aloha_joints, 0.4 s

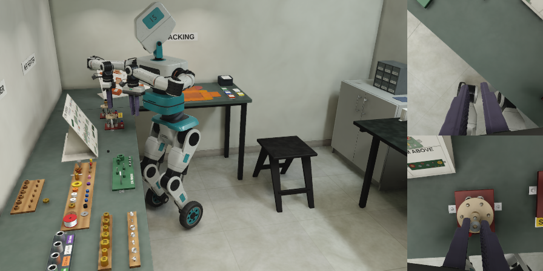R joints 94 51 -83 130 -81 96 -55, 333 -183 147, 0 0 -100, -71 -70 0, 18. L joints 97 38 -80 119 -78 100 -80, 361 125 182, 0 0 -100, 29 -96 0, 20. Torso joints 328. Base. Camera 1531 1794 899, -67 -63 -39, -69 72 1
[1.689, 0.659, -1.396, 2.081, -1.367, 1.738, -1.397, 0.15, 1.642, 0.899, -1.444, 2.268, -1.418, 1.683, -0.967, 0.14, 0.328, 0.000, 0.000, 0.000]

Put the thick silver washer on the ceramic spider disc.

[1.690, 0.659, -1.396, 2.080, -1.367, 1.738, -1.397, 0.16, 1.596, 0.902, -1.472, 2.281, -1.481, 1.652, -0.973, 0.11, 0.328, 0.000, 0.000, 0.000]
